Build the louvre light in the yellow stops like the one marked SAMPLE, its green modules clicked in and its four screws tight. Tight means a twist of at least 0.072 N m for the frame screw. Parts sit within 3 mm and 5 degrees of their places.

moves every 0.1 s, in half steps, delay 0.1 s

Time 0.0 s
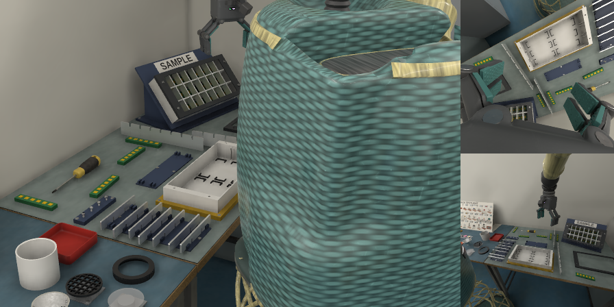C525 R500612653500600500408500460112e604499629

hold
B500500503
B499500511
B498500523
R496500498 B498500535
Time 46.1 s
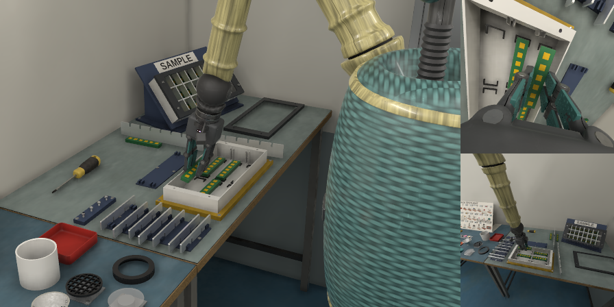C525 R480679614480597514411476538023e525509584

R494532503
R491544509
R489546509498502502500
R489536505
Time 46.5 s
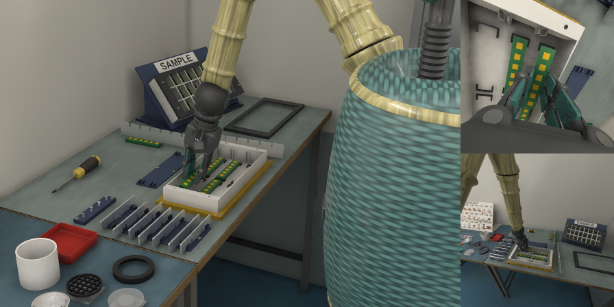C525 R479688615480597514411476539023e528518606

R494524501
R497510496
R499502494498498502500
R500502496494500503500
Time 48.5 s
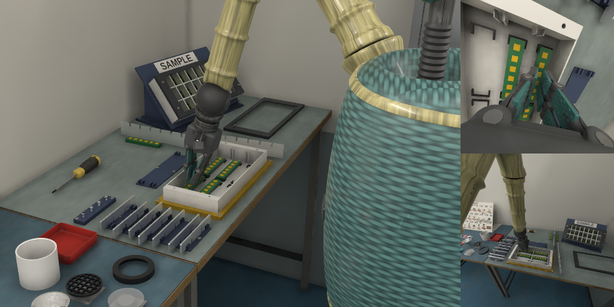C525 R479687615477597509412476541005e530517607

R500502502
R502504502499500496500
R502504500499500494500
R494500497499500494500
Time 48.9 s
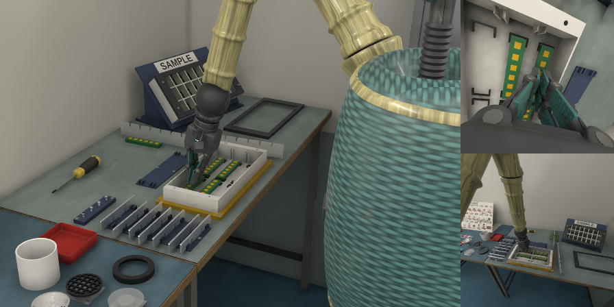C525 R479688615480598508411478541005e523516598

R494500501497500494500
R494502503497500494500
R496502501497500492500e430524397
R498502502497500492500
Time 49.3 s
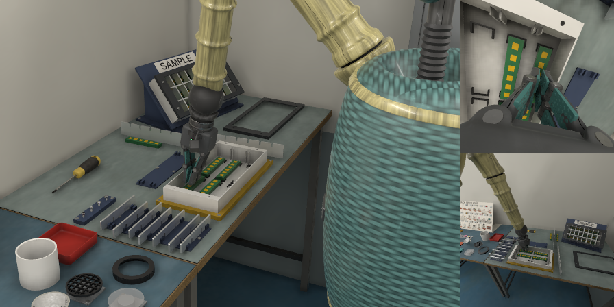C525 R478688616485599506410484541005e505519572

R496502500499500494500
R498502500499500494500
R500508502497500492500e470522468
R498518502497500492500e473524487
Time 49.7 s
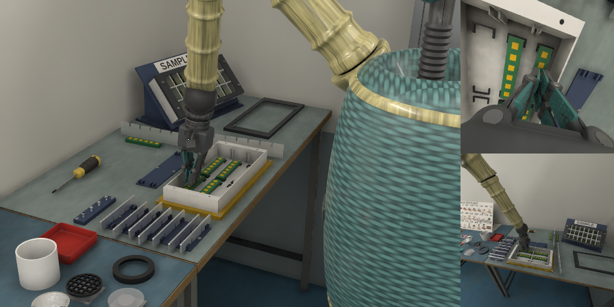C525 R477690616491600503409491541005e497524562

R496522500499500494500e481522506
R500524500e490516517
R500520500e495510522
Re499508522
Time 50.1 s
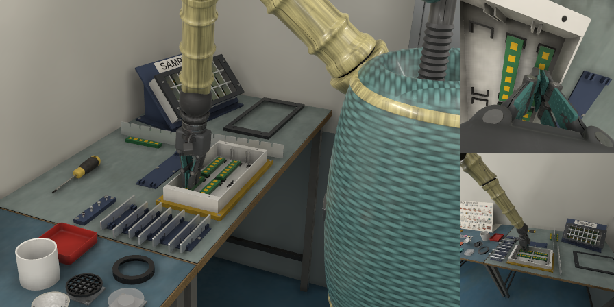C525 R477691616494600503409493541004e495527562

R498520502
hold
R498520500500500502509
R498512500
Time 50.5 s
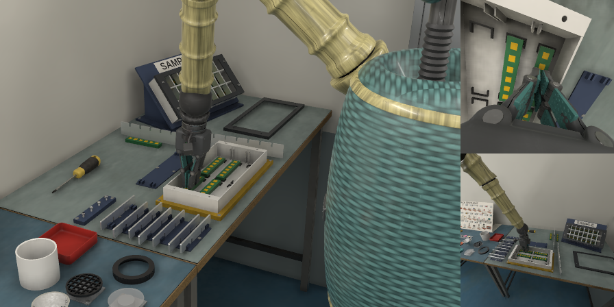C525 R477691616493600503409493542006e495527563

R500498500
R500472500e506488470
R500440500e513476441
R491432527500516500500e502488438
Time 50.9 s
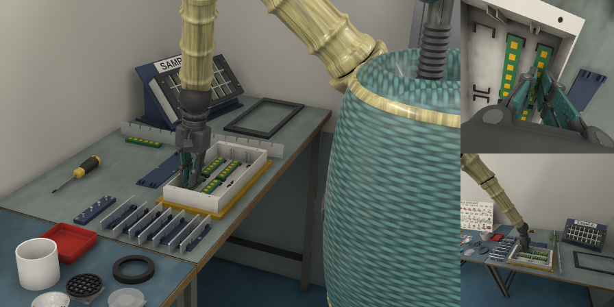C525 R477685616493600503409493541013e497524555

R475446567500540498500e475522457
R461470602498558498500e452552484
R457490616496566498507e438572510
R459498618498568498500e438582529
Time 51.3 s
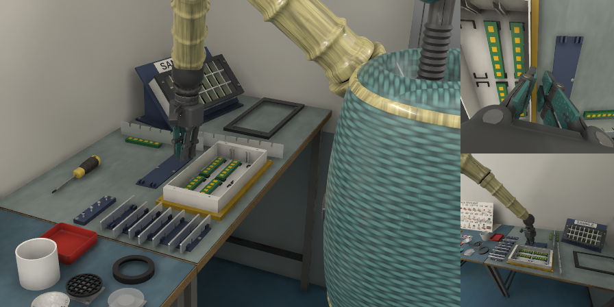C525 R470677635496600503432495573015e488533551

R459500620500568498500e442584541
R457502620500568498500e449584552
R457502620498568500500e460580562
R457502620498570500500e469580571
